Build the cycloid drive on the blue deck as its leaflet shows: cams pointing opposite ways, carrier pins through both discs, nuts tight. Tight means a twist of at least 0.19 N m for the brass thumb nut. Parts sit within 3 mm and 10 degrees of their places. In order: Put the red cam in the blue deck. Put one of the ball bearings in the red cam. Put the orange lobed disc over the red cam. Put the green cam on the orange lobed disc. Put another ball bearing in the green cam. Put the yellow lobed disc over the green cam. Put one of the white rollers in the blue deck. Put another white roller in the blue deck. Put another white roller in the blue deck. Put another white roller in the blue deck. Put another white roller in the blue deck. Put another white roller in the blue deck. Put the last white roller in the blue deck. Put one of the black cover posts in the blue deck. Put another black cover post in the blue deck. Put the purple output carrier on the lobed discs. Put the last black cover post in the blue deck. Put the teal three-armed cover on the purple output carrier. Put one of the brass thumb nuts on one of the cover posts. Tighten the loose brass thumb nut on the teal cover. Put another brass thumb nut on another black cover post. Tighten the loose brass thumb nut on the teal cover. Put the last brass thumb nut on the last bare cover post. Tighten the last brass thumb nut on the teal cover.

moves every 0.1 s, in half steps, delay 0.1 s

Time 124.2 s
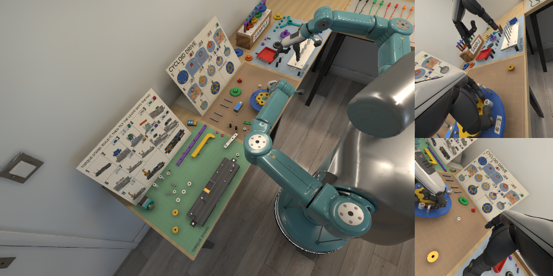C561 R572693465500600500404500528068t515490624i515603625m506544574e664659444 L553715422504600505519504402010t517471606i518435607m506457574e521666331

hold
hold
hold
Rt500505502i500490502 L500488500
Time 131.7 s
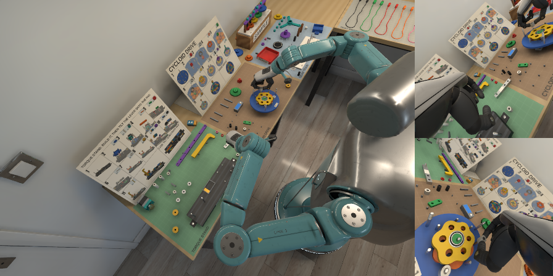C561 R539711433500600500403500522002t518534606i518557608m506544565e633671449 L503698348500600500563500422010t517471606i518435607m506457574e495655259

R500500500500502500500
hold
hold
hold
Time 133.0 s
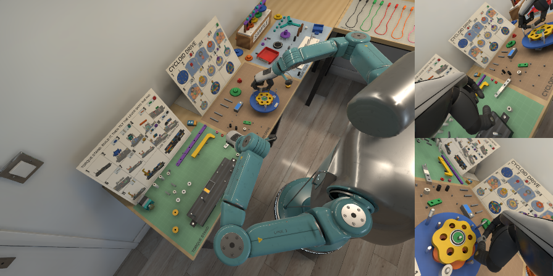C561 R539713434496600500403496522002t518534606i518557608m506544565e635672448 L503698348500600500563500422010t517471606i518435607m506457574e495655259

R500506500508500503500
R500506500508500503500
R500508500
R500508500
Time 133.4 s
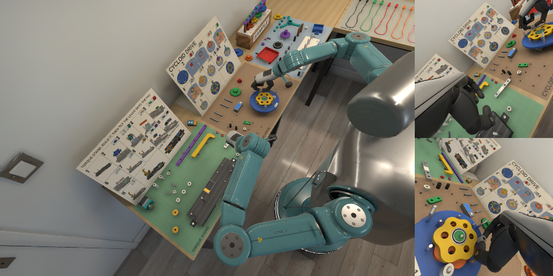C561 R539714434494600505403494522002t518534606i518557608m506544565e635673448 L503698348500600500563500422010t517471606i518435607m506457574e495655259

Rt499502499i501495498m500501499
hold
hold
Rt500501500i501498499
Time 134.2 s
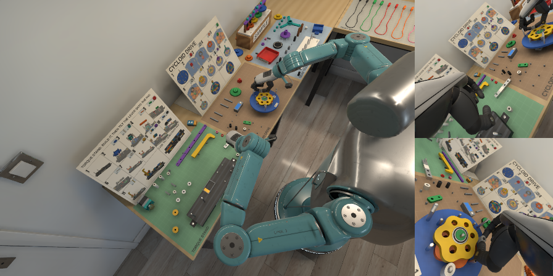C561 R539715434495600505403494522003t518533606i518559608m506544565e635673448 L503698348500600500563500422010t517471606i518435607m506457574e495655259

Rt500496502i499503500
Rt500494501i499503500
Rt501493501
Rt501493500
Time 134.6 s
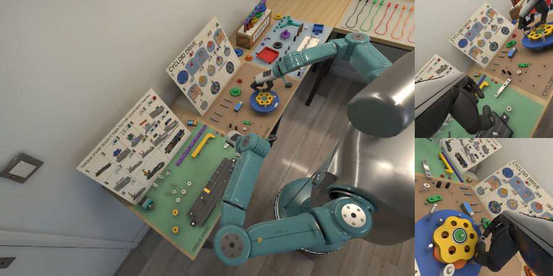C561 R539715434495600505403494522007t517531606i518562608m506544565e635673448 L503698348500600500563500422010t517471606i518435607m506457574e495655259

Rt501494500i500501499
hold
hold
hold
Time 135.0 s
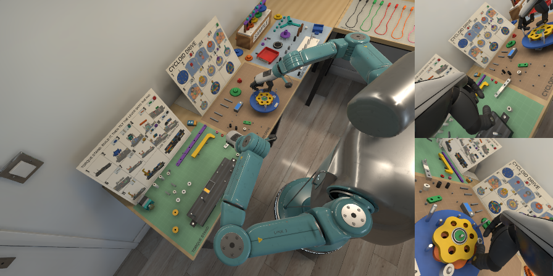C561 R539714434495600505403494522012t518527605i518563607m506544565e635672448 L503698348500600500563500422010t517471606i518435607m506457574e495655259

hold
R502492500 L491500495
R501476496t501498501e500484502 L480500491
R494454487502502502500t500500501 L463500481
R488446471i499504500m500500504 L447500471
R476456443500504500500t499501500m500500506 L432502463
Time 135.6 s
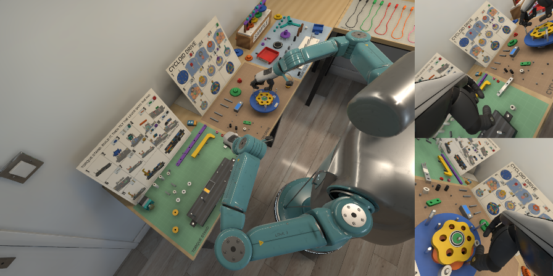C561 R539710433495600505403494522013t518525606i518563607m506544565e634670449 L499698346500600500563500422010t517471606i518435607m506457574e496655256

R466474420498508498500m500500506 L424500460
R460490403498508498500m500500505 L428500462
R457498397498508498500e402504476 L439500466498498500500e512496470
R457500397498508498500m500500502 L456502476e507494481
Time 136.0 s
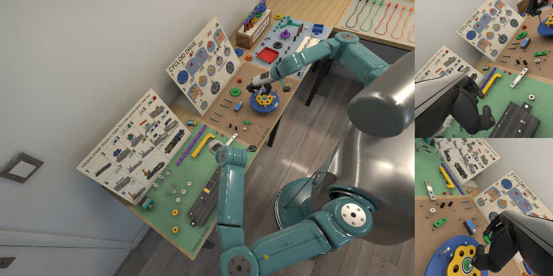C561 R531703415496600504404495527014t517526606i517567607m506543573e615670445 L483698337500600500563500422010t517471606i518435607m506457574e500656245

R457498397498508498500 L474500488500500502500
R457500397498508498500 L487500494
R457500395498510498500
R457500395498508498500
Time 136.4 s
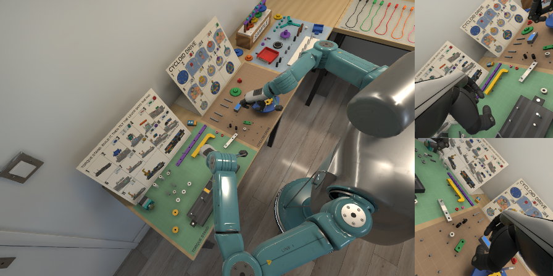C561 R522703393497600503406497533014t517526606i517567607m506543574e593671435 L478698335500600500563500423010t517471606i518435607m506457574e500656243

R457500397500508498500e412494424
R457502399500508500500e420490419
R459504399498508500500
R462516406498506498500
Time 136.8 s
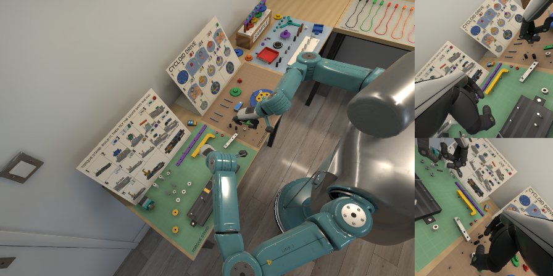C561 R513704371499600502408498539014t517526606i517567607m506543574e576670418 L478698335500600500563500423010t517471606i518435607m506457574e500656243

R469530422498506498500
R479550451
R491562477
R497556494
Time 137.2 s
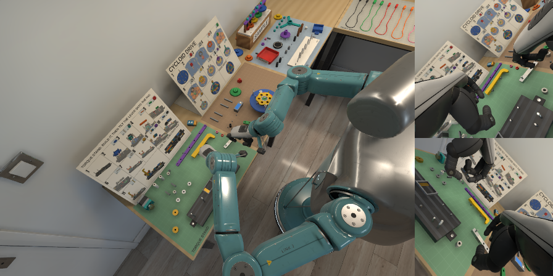C561 R507711357500600501409500542014t517526606i517567607m506543574e570675407 L478698335500600500563500423010t517471606i518435607m506457574e500656243

R500540498e504514499
R500520500
hold
hold
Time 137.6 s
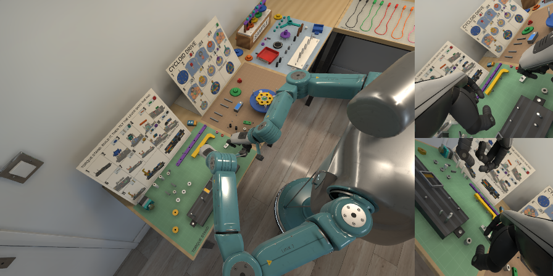C561 R507718357500600501409499542014t517526606i517567607m506543574e571677407 L478698335500600500563500422010t517471606i518435607m506457574e500656243

hold
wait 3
R497508494
R495516491e495496491
R492526485e494500487
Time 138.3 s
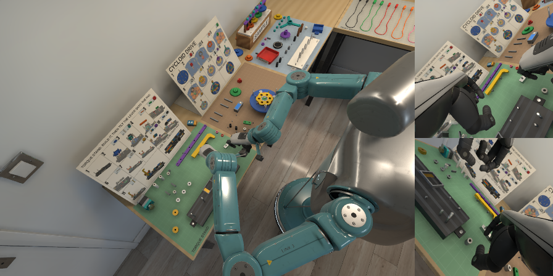C561 R507720356500600501409499542014t517526606i517567607m506543574e570677406 L478698335500600500563500423010t517471606i518435607m506457574e500656243

R491532483e496510484
R494534489498502500500e498516486
R497530494
R500522498500500500500
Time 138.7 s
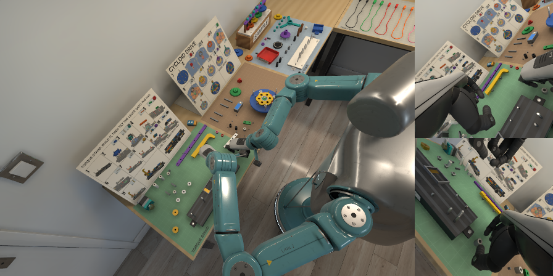C561 R505727354500600500410500543014t517526606i517567607m506543574e570679403 L478698335500600500563500423010t517471606i518435607m506457574e500656243

R500518498
R500510500
hold
hold
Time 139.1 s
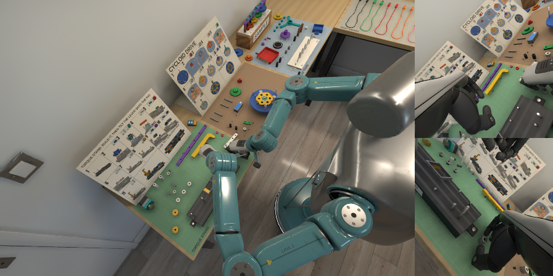C561 R505729353500600500410500543014t517526606i517567607m506543574e570681403 L478698335500600500563500422010t517471606i518435607m506457574e500656243

hold
Rt500505500i500495500
hold
hold
Rt500502500i500495500
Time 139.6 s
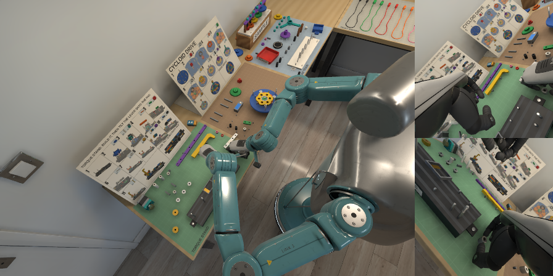C561 R505729353500600500410500543008t517530606i518563608m506543574e570681403 L478698335500600500563500423010t517471606i518435607m506457574e500656243

Rt500502500
Rt500502500i500495500
Rt500503500i500495500
Ri500497500
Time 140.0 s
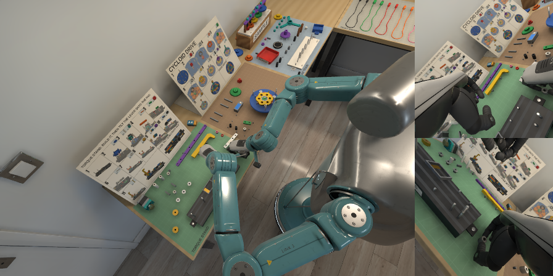C561 R505729353500600500410500543003t517532607i518558608m507543574e570681403 L478698335500600500563500423010t517471606i518435607m506457574e500656243

Rt500500499i500499499
Rt501502498i501497498m500500497
hold
Rt501504498i501496498m500500497
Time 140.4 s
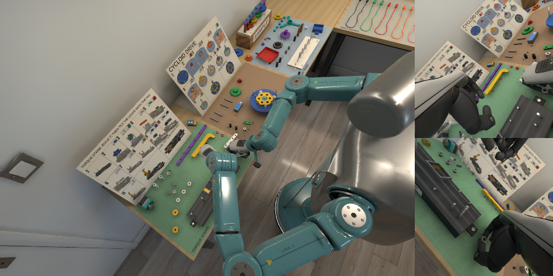C561 R505729353500600500410500543002t518533606i519558608m507544572e570681403 L478698335500600500563500423010t517471606i518435607m506457574e500656243

Rt500503499m500500497
Rm500500497
Rm500500497
R500498500m500500497
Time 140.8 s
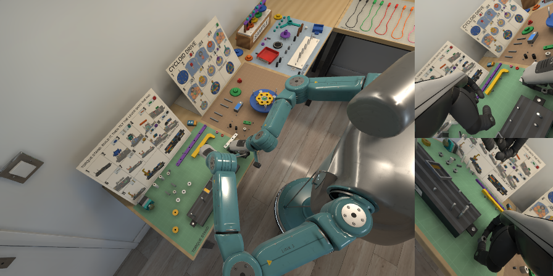C561 R505729353500600500410500543002t518534606i519558608m507544568e570681403 L478698335500600500563500423010t517471606i518435607m506457574e500656243

R500488500
R500474500m500501497
R500456500
R500440500e489454506
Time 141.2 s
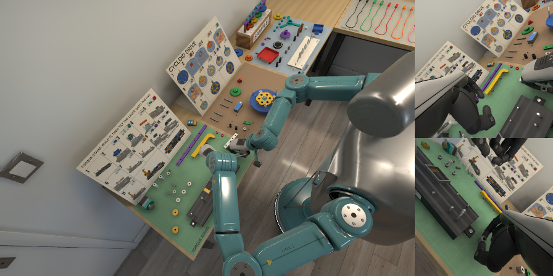C561 R505724353500600500410500543002t518534606i519558608m507544565e570678403 L478698335500600500563500423010t517471606i518435607m506457574e500656243

R500430500e487436508
R503428506e492430511
R511428519500502498500e501432522
R519434536500506498500e511446535
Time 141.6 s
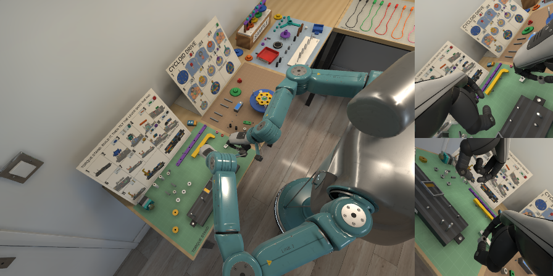C561 R506709355500600500410500543002t518534606i519558608m507545564e568665406 L478698335500600500563500423010t517471606i518435607m506457574e500656243

R533452558500508500500e526470553
R541470577500510500500e538488567
R549486588500512498500e549496574
R552496592500512498500e557502575
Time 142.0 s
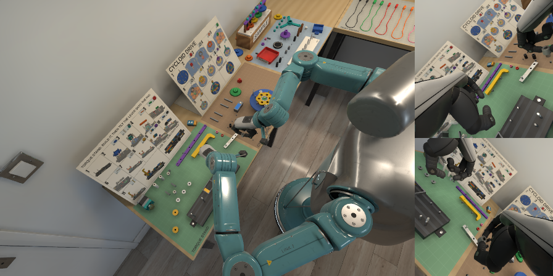C561 R515702370500600500413500549002t518534606i519558608m507545564e576661419 L478698335500600500563500422010t517471606i518435607m506457574e500656243

R552500594500512500500e563504572
R552502594500512500500e569504569
R552502594500514498500e572502562
R552500594500514498500e577500558
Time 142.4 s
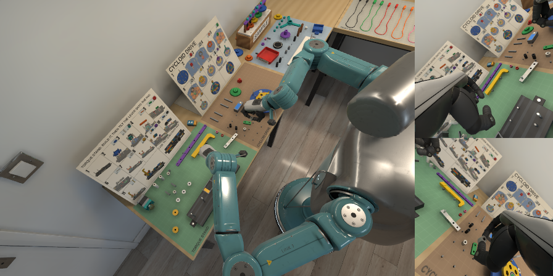C561 R526702389499600500418500557002t518534606i519558608m507545564e590661434 L478698335500600500563500422010t517471606i518435607m506457574e500656243

R552500594500512498500e582500553
R552500594500512498500e586500548
R552500594502512500500e589500542
R552500594502512500500e592498535
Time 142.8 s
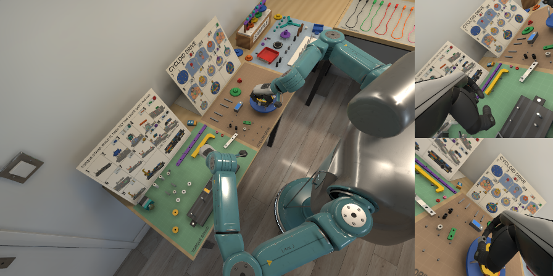C561 R537702409500600500423500564002t518534606i519558608m507545564e609661444 L478698335500600500563500422010t517471606i518435607m506457574e500656243

R551502590500512500500e591498527
R549506586500512498500
R543516577500510498500
R535524562500510500500
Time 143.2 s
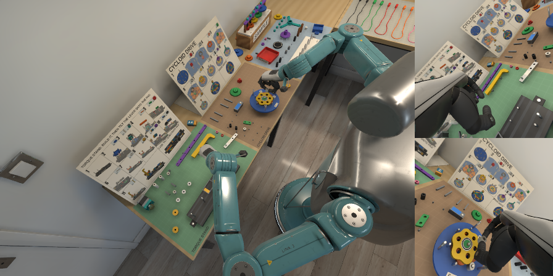C561 R547703427500600499429501570002t518534606i519558608m507545564e627662449 L478698335500600500563500422010t517471606i518435607m506457574e500656243

R519530536
R506528511
R500518500
hold
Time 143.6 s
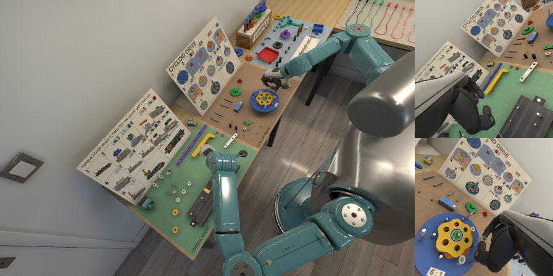C561 R550708431500600500431500572002t518534606i519558608m507545564e632664449 L478698335500600500563500423010t517471606i518435607m506457574e500656243

hold
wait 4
R500502500502500500500
R500506502505498503500
R500510502507498503500
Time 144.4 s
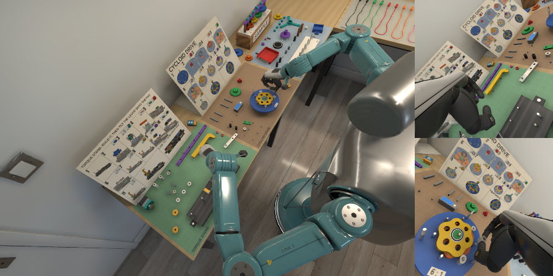C561 R550709432500600501431499572002t518534606i519558608m507545564e632664449 L478698335500600500563500423010t517471606i518435607m506457574e500656243

R500512502
R500514500
R500514500
R500510500
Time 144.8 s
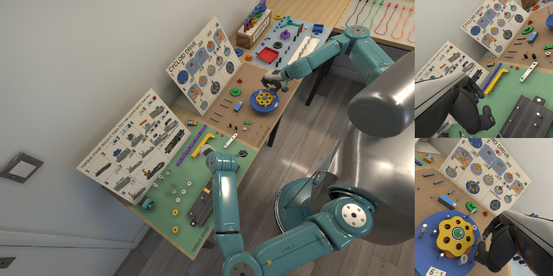C561 R550711432499600503430497571002t518534606i519558608m507545564e632666449 L478698335500600500563500422010t517471606i518435607m506457574e500656243

R500506500500498502500
R500504500
R500504500500500500500
R500504500
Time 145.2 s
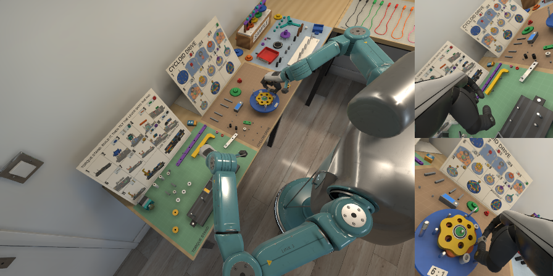C561 R550712432498600503429496571002t518534606i519558608m507545564e632666449 L478698335500600500563500422010t517471606i518435607m506457574e500656243

R500504500
R502504500502500500500
R500506500506500497500
R500508500509500495500
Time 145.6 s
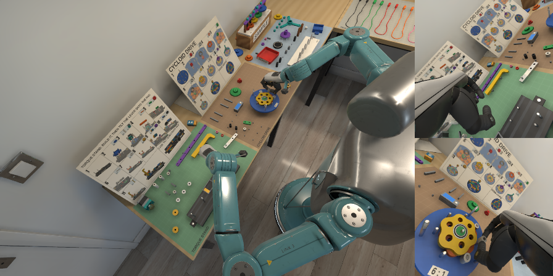C561 R550713432499600504430496571002t518534606i519558608m507545564e632667449 L478698335500600500563500423010t517471606i518435607m506457574e500656243

R498510500
R500510500
R500508500
R500506500
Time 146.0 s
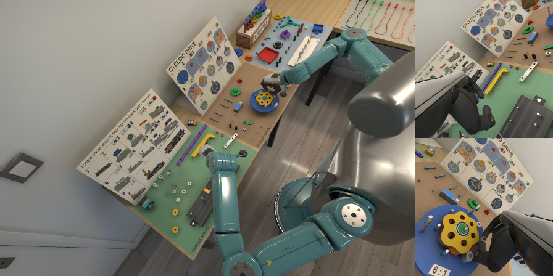C561 R550715432501600508430495571002t518534606i519558608m507545564e630668449 L478698335500600500563500423010t517471606i518435607m506457574e500656243

R500504500
hold
hold
hold
